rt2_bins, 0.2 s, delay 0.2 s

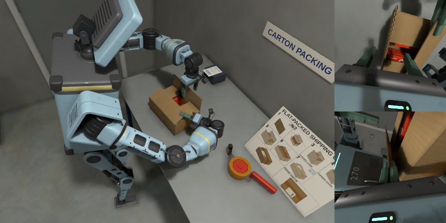R 423 -99 136, -60 79 -16, 44 15 -89, 3. L 500 11 186, 0 0 -100, -94 -34 0, 76. Base. Camera 100 -817 1066, 20 62 -76, 96 -29 2

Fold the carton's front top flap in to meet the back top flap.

0 128 128 128 128 128 128 254 124 127 129 128 128 128 80 128 128 128
